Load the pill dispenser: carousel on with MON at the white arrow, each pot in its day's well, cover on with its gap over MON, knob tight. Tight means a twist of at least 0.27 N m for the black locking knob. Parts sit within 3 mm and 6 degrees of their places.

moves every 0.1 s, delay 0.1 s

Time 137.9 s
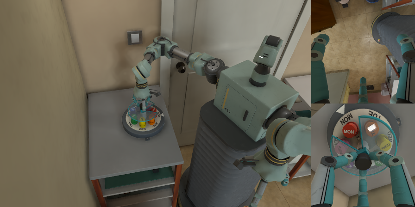C544 R483744495500600500418500442029t500478646i520511646m480511646e510689560 L578677345500600500447500585142t500582647i571459647m429459647e648624334

R501498500500572500500
R501497500499572500500
R501497500499572500500
R501497500500571500500
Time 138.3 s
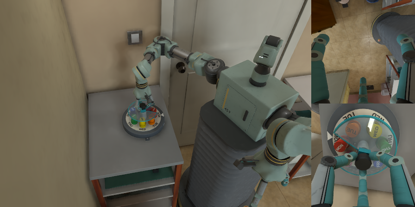C544 R483744495500600500401500516029t500478646i519511646m480511646e510688560 L578677345500600500447500585142t500582647i571459647m429459647e648624334

R501498500500564500500
R501498500500553500500t500512495i485493493m515491493
R501497500500535501500t500504498i495497498m505497498
Rt500499500i501500500m499500500
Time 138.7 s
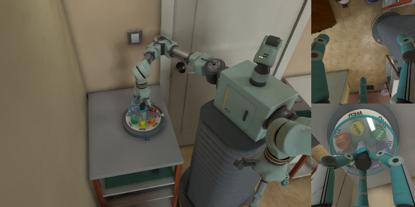C544 R483744495500600500433500574030t500478646i520512646m480511646e510688560 L578677345500600500447500585142t500582647i571459647m429459647e648624334

Rt500498500i502501500m498501500
R501498500500502500500t500497500i502502500m498501500
Rt500496500i503502500m497502500
Rt500496500i503502500m497502500
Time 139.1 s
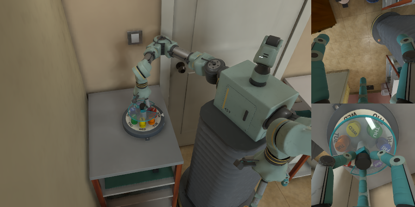C544 R483744495500600500441500581036t500474646i522513646m477513647e510688560 L578677345500600500447500585142t500582647i571459647m429459647e648624334

Rt500497500i503502500
hold
Rt500499500m499501500
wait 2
R501499500500487500500
R501499500500471500500
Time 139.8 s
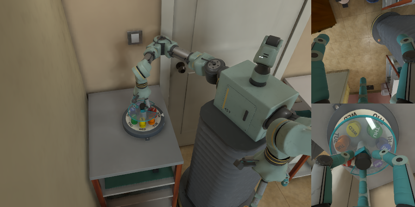C544 R483744495500600500441500581044t500470647i526515646m474515647e510688560 L578677345500600500447500585142t500582647i571459647m429459647e648624334

R501499500500452500500
R502499500500438500500
R502498500500430500500
R501498500500426500500
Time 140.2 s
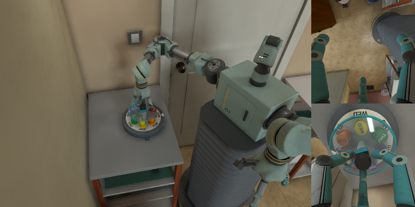C544 R483744495500600500414500551044t500470647i526515646m474515647e510688560 L578677345500600500447500585142t500582647i571459647m429459647e648624334

R501499500500425500500
R501499500500424500500
R501499500500424500500
R501498500500424500500
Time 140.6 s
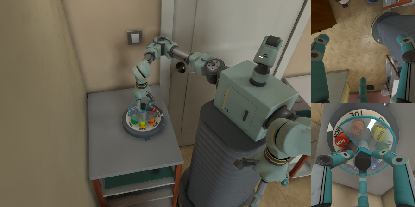C544 R483744495500600500404500473044t500470647i526515646m474515647e510689560 L578677345500600500447500585142t500582647i571459647m429459647e648624334

R501499501500424500500
R501498500500424501500
R501499500500424501500
R501498500500424501500
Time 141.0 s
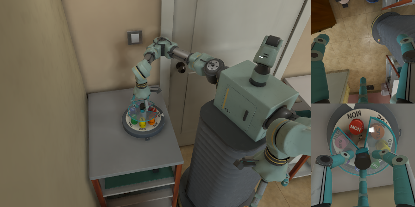C544 R483744495500600500454500411044t500470647i526515646m474515647e510690560 L578677345500600500447500585142t500582647i571459647m429459647e648624334

R501499500500424500500
R501499500501424500500
R501499500501424500500
R501499500500424500500
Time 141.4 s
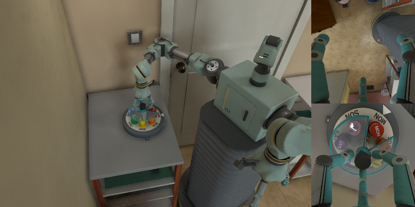C544 R483744495500600500534500406044t500470647i526515646m474515647e510690560 L578677345500600500447500585142t500582647i571459647m429459647e648624334

R502499500500424500500
R502499501500424500500
R502499501500423500500e499501499
R501498500500423501500
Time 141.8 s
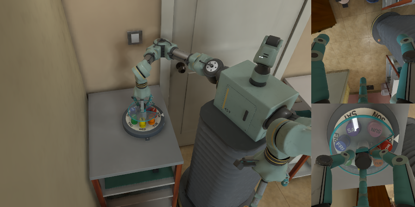C544 R483744495500600500592500461044t500470647i526515646m474515647e510692560 L578677345500600500447500585142t500582647i571459647m429459647e648624334

R501498500500424500500
R501498500500424501500
R501499500500424500500
R501499501500424500500
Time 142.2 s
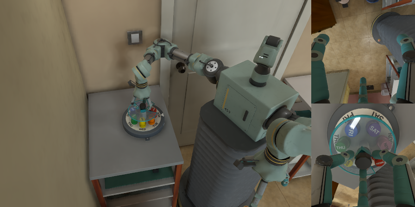C544 R483744495500600500591500541044t500470647i526515646m474515647e510692560 L578677345500600500447500585142t500582647i571459647m429459647e648624334

R501499500500424500500
R501499501500425500500t500504500i497498500m504498500
R501499500500433500500t500511500i490494500m510494500
R501498500500446500500t500504499i495497499m506497498
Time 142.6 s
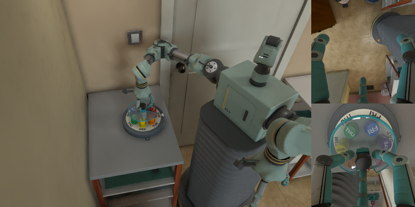C544 R483744495500600500532500595042t500471647i525515646m475514647e510693559 L578677345500600500447500585142t500582647i571459647m429459647e648624334

R501498500500477500500t500502500i498499500m503499500
R501499500500508500500t500505498i495496497m507496497
R501499500500539501500t500511496i487492494m514492494
R501499500500559501500t500516493i480488490m521488489
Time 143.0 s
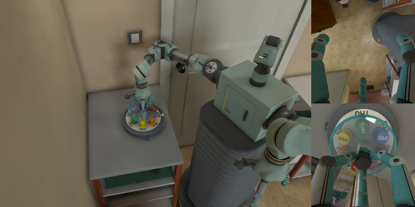C544 R483744495501600500494500600032t500476646i521513647m479512647e510694559 L578677345500600500447500585142t500582647i571459647m429459647e648624334

R501498500500570501500i481489490
R501498500500574500500
R501498500500575500500t500514494
R501498500500576500500
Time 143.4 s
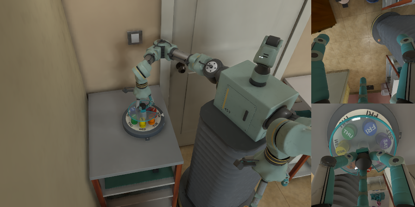C544 R483744495500600500558500582029t500478646i520512646m480511646e510693559 L578677345500600500447500585142t500582647i571459647m429459647e648624334

R501498500500576500500
R501498500499576500500
R501498500500576500500
R502498500500576500500i481491491m519488490
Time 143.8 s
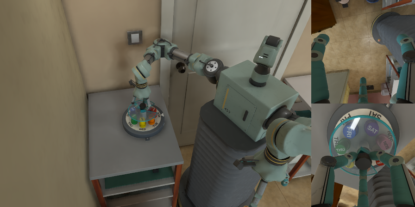C544 R483744495500600500599500514029t500478646i520511646m481511646e510692560 L578677345500600500447500585142t500582647i571459647m429459647e648624334

R502498500500576500500
R502498500500576500500
R502498500500576500500
R501498500500577500500
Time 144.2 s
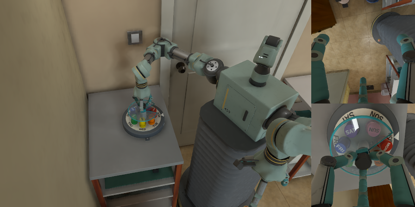C544 R483744495500600500577500437029t500478646i520512646m480511647e510690560 L578677345500600500447500585142t500582647i571459647m429459647e648624334

R501498500500577500500
R501497499500577500500
R501498499500576500500
R501497499500576500500
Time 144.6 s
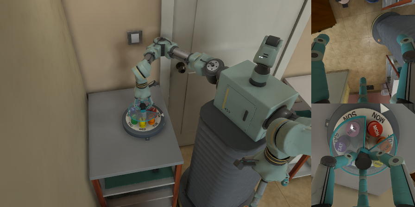C544 R483744495500600500506500400029t500478646i520512646m480511647e510690560 L578677345500600500447500585142t500582647i571459647m429459647e648624334

R501498499500576500500
R501497500500576500500
R501497500500576500500
R501497500500576501500
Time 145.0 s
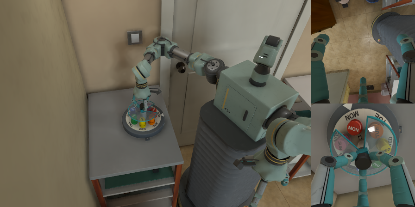C544 R483744495500600500431500428029t500477646i520511646m480511647e510689560 L578677345500600500447500585142t500582647i571459647m429459647e648624334

R501497500500576501500
R501498500500576501500
R501497500499577500500
R501497500499575500500
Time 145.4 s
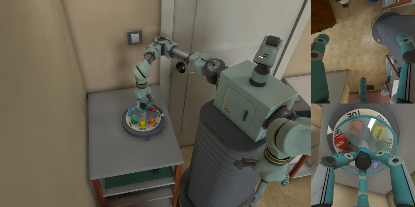C544 R483744495500600500400500501029t500477646i520512646m480511647e510688560 L578677345500600500447500585142t500582647i571459647m429459647e648624334

R501497500500567500500
R501497500500556500500t500511495i486493493m515492492
R501497500500537500500t500504499i495498498m505497498
Rt500499500i501500500m499500500
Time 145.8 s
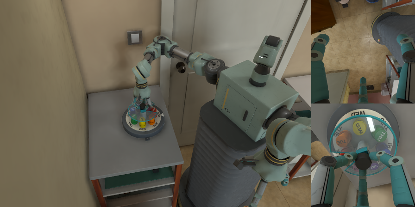C544 R483744495500600500428500569029t500477646i519512646m480511647e510688560 L578677345500600500447500585142t500582647i571459647m429459647e648624334

R501498500500508501500t500498500i502501500m499501500
Rt500497500i503502500m498501500
Rt500496500i503502500m497502500
Ri503502500m496503499
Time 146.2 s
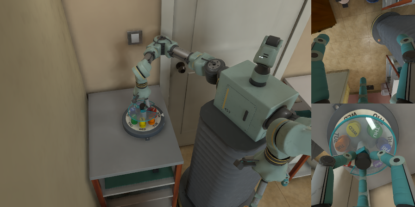C544 R483744495500600500441500581035t500475647i522513646m477512647e510688560 L578677345500600500447500585142t500582647i571459647m429459647e648624334

Rm497502499
Rt500499500m499501500
Ri501500500
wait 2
R501498500500487500500
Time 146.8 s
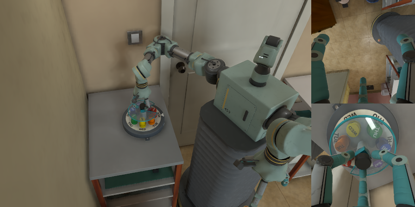C544 R483744495500600500441500581042t500471647i525515646m474514647e510688560 L578677345500600500447500585142t500582647i571459647m429459647e648624334

R501498500500471500500
R501498500500452500500
R502499500500438500500
R502499500500430500500
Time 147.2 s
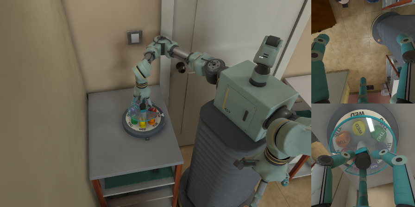C544 R483744495500600500419500558042t500471647i525514646m474514647e510688560 L578677345500600500447500585142t500582647i571459647m429459647e648624334

R501499500500426500500
R501499500501425500500
R501498500501424500500
R501499500500424500500
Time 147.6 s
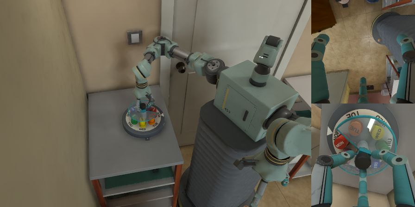C544 R483744495500600500401500483042t500471647i525514646m474514647e510689560 L578677345500600500447500585142t500582647i571459647m429459647e648624334

R501498500500424500500
R501499500500424500500
R501499500500424500500
R502499500500424500500
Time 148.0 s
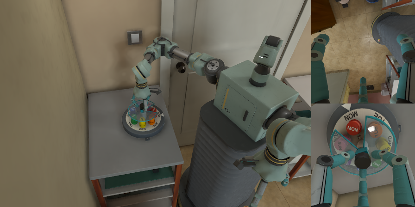C544 R483744495500600500445500416042t500471647i525514646m474514647e510689560 L578677345500600500447500585142t500582647i571459647m429459647e648624334

R501499500500424500500
R501499500500424501500
R501499500500424501500
R501498501500424501500
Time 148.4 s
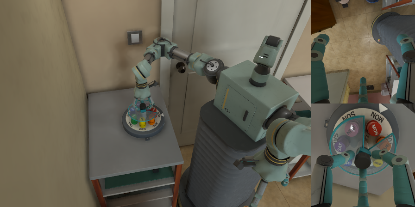C544 R483744495500600500524500403042t500471647i525514646m474514647e510690560 L578677345500600500447500585142t500582647i571459647m429459647e648624334

R501498501500424500500
R501498500500423500500
R501499500500424500500e498502497
R501499500500424500500
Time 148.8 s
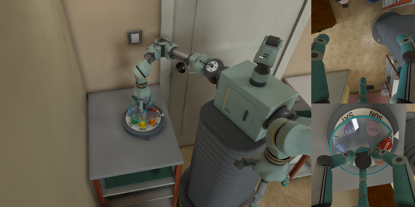C544 R483744495500600500588500452042t500471647i525514646m474514647e510691560 L578677345500600500447500585142t500582647i571459647m429459647e648624334

R501499500500424501500
R501499500500424501500
R502499500500424501500
R502498500500424500500
